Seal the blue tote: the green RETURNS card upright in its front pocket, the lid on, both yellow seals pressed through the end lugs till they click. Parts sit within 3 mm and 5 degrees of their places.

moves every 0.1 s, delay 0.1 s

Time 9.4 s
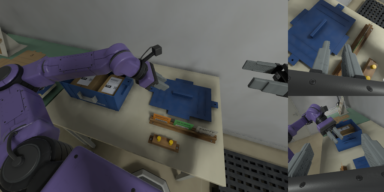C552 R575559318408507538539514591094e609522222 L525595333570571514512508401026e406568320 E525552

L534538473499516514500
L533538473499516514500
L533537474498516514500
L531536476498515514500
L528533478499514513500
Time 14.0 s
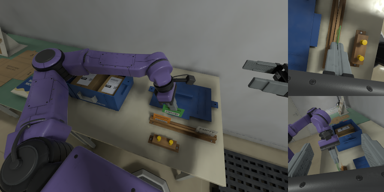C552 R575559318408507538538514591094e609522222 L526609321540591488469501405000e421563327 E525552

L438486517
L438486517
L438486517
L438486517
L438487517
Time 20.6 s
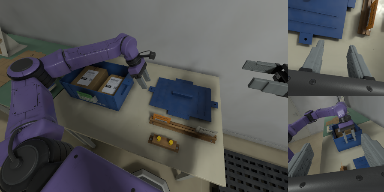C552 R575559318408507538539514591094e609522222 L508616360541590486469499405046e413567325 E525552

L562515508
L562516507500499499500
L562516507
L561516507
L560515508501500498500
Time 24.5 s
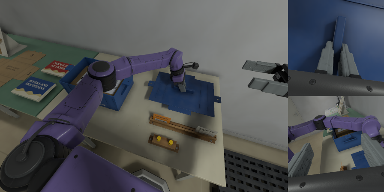C553 R575559318408507538538515591094e609522222 L555629367543590487470500405016e458572332 E525552

L458451505
L451457506
L447463507
L442471508
L439478508
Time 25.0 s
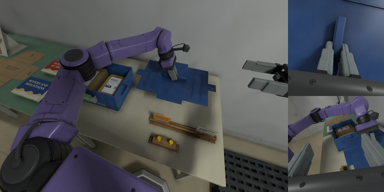C553 R575559318408507538538515591094e609522222 L535609369543589487469501405016e438563332 E525552

L437487508
L436493508
L436497508
L435498508
L435499508
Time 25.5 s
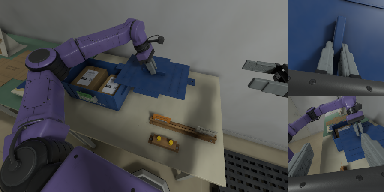C553 R575559318408507538538515591094e609522222 L507605372543589487469501405016e416562326 E525552

L435499509
L436498509
L435499509
L435498508
L435499508
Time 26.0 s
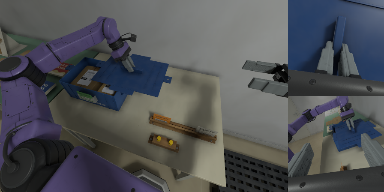C553 R575559318408507538538515591094e609522222 L478605376543589487469500405016e401564317 E525552

L436498508
L436499508
L436499508
L437499508
L442500508
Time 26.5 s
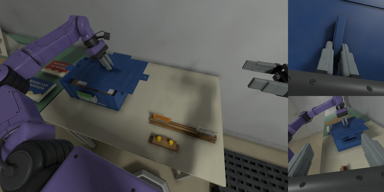C553 R575559318408507538539515591094e609522222 L449605379543589486469500405016e393566309 E525552

L450503507
L466509504
L481513502
L493511500
hold
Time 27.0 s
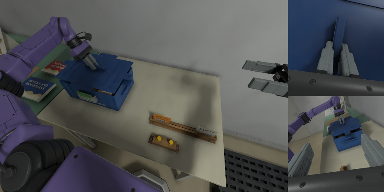C553 R575559318408507538539514591094e609522222 L432609382543589486470500405016e391567307 E525552

hold
hold
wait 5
L501502499500501500500
L501506499
L501510499
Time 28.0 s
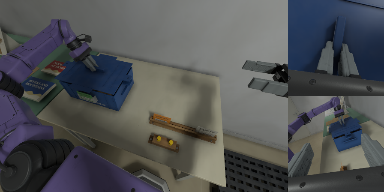C553 R575559318408507538539514591094e609522222 L432610382543589486469500405016e391567307 E525552

L500510499
L500509499
L500507499
L500504500
hold
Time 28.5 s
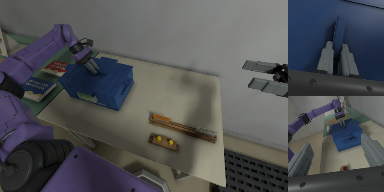C553 R575559318408507538539515591094e609522222 L432615381543589486469500405016e391568307 E525552

L500500500
hold
L500500499500500500500
L500501499500500500522
hold
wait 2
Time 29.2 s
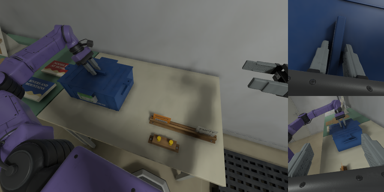C552 R575559318408507538539514591094e609522222 L432615382543589486469500405038e391568307 E525552

L500499500
L500491500
L501481500
L505471499500499500500
L511467496500498500500
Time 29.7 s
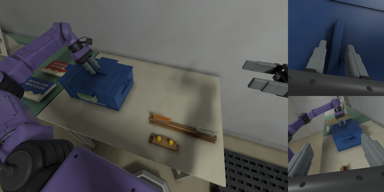C553 R575559318408507538539514591094e609522222 L432610381543589486469500405038e391567307 E525552

L524475490500495500500
L538486484500492501500
L549496479500490501500
L554500477500489501504
L555503475500488500500
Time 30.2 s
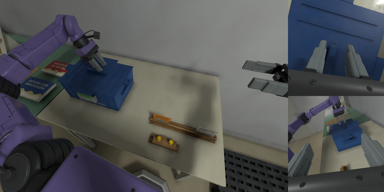C552 R575559318408507538538514591094e609522222 L449603375543590492481500402038e389567305 E525552

L555504472499488500500e498505499
L554506470499488500500
L553507469500488501500
L552508467500488501500
L551509465500488500500
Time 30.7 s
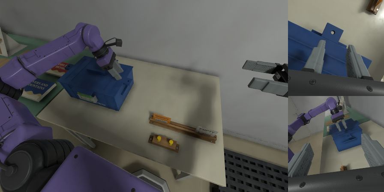C552 R575559318408507538538514591094e609522222 L474606362542591500500500400042e390568305 E525552

L549510463499488500500
L547511462500487500500
L546513461500487500500
L544514459500488500500
L542514457499488500500e521496519
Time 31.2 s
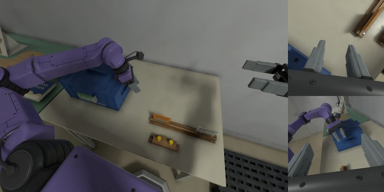C552 R575559318408507538539514591094e609522222 L495611345540591508520500402042e395566311 E525552

L541514456499488501500e527497523
L540514455500488501500
L538514454500488501500
L536514453500488500500
L534514451500488500500
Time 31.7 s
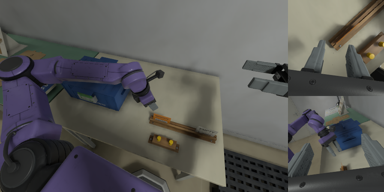C552 R575559318408507538539514591094e609522222 L513617324536592515538500407042e410563322 E525552

L532514450500488500500
L530513449499488500500
L528513450499489501500
L526513453499490501500
L522514461500491500500
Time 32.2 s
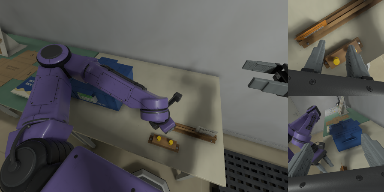C552 R575559318408507538539514591094e609522222 L527624302532593520554500416042e437560331 E525552

L517516470500493500500
L509518482
L504518492
L501512498
L500506500
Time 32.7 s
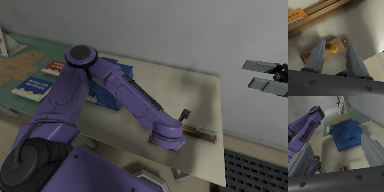C552 R575559318408507538539514591094e609522222 L532631294530593522559500419042e451562332 E525552

hold
hold
hold
L499507500
L498514501
L499521500e500515503
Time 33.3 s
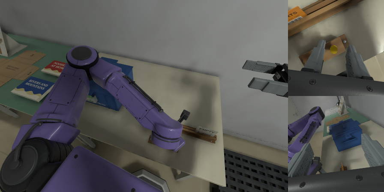C552 R575559318408507538539514591094e609522222 L532633294530593522559500419042e451563332 E525552

L499523500e502515502
L500522500
L499517500
L500510500
hold
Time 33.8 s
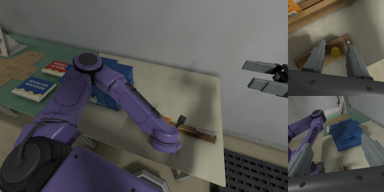C552 R575559318408507538539514591094e609522222 L531642294530593522559500419042e452569333 E525552

L500501500
hold
L500500500500499500460
L500500500500499500460
L500500500500500500460
L500499500500500500483
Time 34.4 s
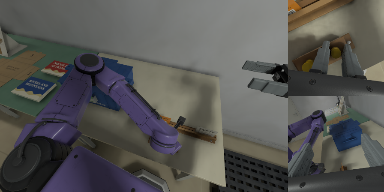C552 R575559318408507538539514591094e609522222 L531643294530593522559500420016e452569333 E525552

hold
hold
hold
hold
L500490500
L500479500
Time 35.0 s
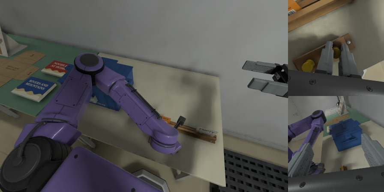C552 R575559318408507538539514591094e609522222 L531642294530593522559500420016e452569333 E525552

L498466503
L496458507500499500500
L491457520500495500500
L486462534500492500500
L481471547500490500500
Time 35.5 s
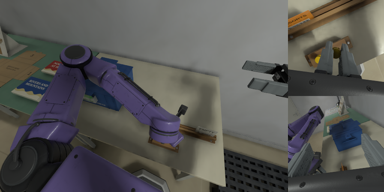C552 R575559318408507538538514591094e609522222 L529625300530593524563500422016e442560332 E525552

L476478554500488500500
L472481557500487500500
L470482557500486500500
L468482555500487500500
L466482553500487501500
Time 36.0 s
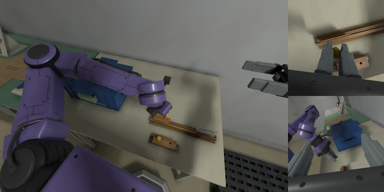C552 R575559318408507538539514591094e609522222 L516616325525593529577499436016e420558327 E525552

L463482552501487501500
L460482550501486501500
L458483549500486500500e468506482
L457483548500486500500e472507483
L455484546500486501500
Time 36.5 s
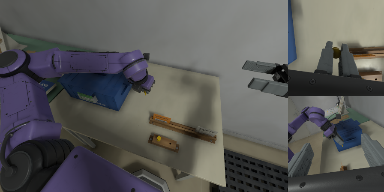C552 R575559318408507538539514591094e609522222 L498607348519593533589499454016e405560318 E525552

L453485544501487501500
L454489540501488501500
L458494534501489500500
L471503524500492500500
L484511513500495501500
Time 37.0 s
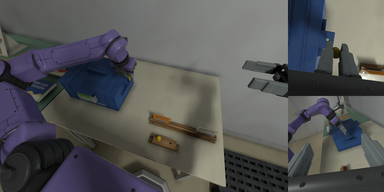C552 R575559318408507538539514591094e609522222 L479603365512592536595499470016e396562311 E525552

L494511505
hold
hold
hold
L502505505
L504510509
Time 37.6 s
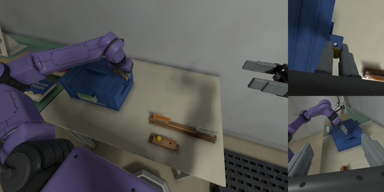C552 R575559318408507538539514591094e609522222 L477606366511593536596500472016e395563311 E525552

L504515508
L502516504
L500516501
L500516499
L500515499
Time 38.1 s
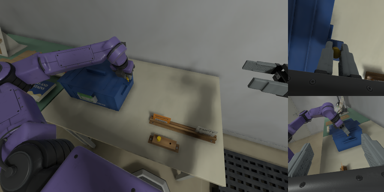C552 R575559318408507538539514591094e609522222 L478613368511593536596500472016e396564312 E525552

L500514500
L500512500
L500516500499500500500
L500517500
L500515500
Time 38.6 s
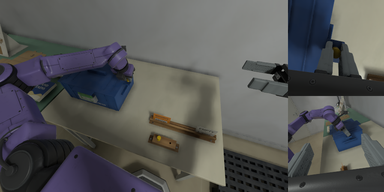C552 R575559318408507538539514591094e609522223 L478615369511592538596500472016e396565313 E525552

L500510500
L500505500
L500500500
L500497500
L500496500
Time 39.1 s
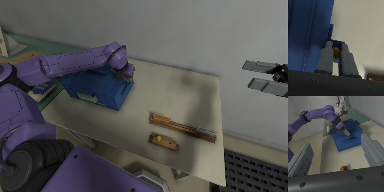C552 R575559318408507538539515591094e609522222 L478615368511593536596500472016e396565312 E525552

hold
hold
L500496499500500500522
hold
L500497499500500500500
hold
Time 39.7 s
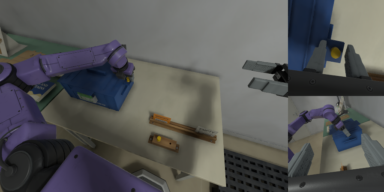C552 R575559318408507538539514591094e609522222 L478614368511593536596500472038e396564312 E525552

L500499500
L500492500
L500482499
L503473494
L507471487500499500500
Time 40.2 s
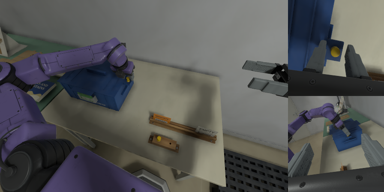C553 R575559318408507538539514591094e609522222 L478610368511593536596499472038e396563312 E525552

L515481473500497500500
L522495460500496500500
L526508452499495501500e512496510
L528515450499495501504e517498514
L528519449499495500500
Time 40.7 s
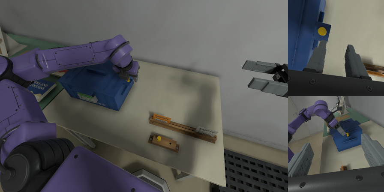C552 R575559318408507538538514591094e609522222 L486605353509593536597500477038e401560316 E525552

L528520449499495500500
L527519449499495500500
L527519450499495500500
L528519450500495500500
L528519450499495500500
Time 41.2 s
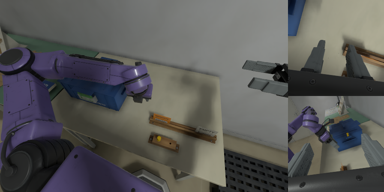C552 R575559318408507538539514591094e609522222 L499614330506593537599500485042e416557325 E525552

L528519449499496500500
L527519450499496500500
L526518452499496500500
L523517457499496500500
L519517465499496499500
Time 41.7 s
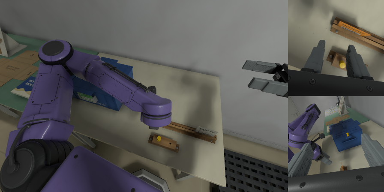C552 R575559318408507538539514591094e609522222 L512623308502593536600500492042e443557331 E525552

L514519474
L508520485
L503519493500500500500
L501512498
hold
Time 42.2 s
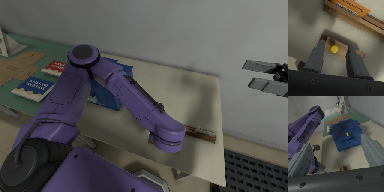C552 R575559318408507538539514591094e609522222 L517631299502593536600500496042e454562332 E525552

hold
hold
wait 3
L499501501
hold
hold
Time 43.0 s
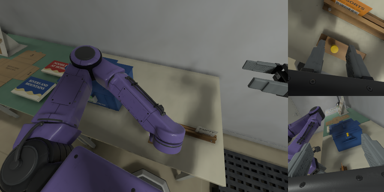C552 R575559318408507538539514591094e609522222 L517632299502593536600500495042e453562332 E525552

hold
L500506499
L500513499
L500521499
L500523500
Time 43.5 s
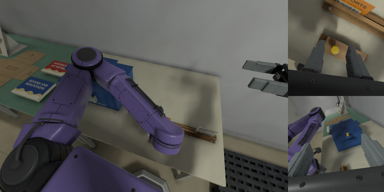C552 R575559318408507538539514591094e609522222 L517636299502593536600500495042e454564332 E525552

L500521500
L500517500
hold
L500504500
hold
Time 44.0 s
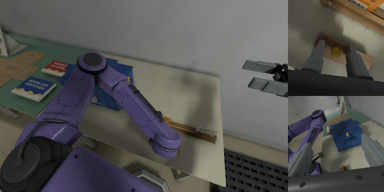C552 R575559318408507538539514591094e609522222 L517643299502593536600500495042e456568332 E525552

L500500500499499500460
L500500500500499500460
L500500500500500500470
hold
hold
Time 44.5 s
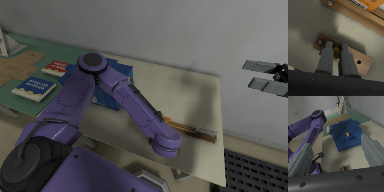C552 R575559318408507538539514591094e609522222 L517643299502593536600500496016e455568332 E525552

hold
L500491500
L500480500
L499467502
L497460505
L492458514500499500500
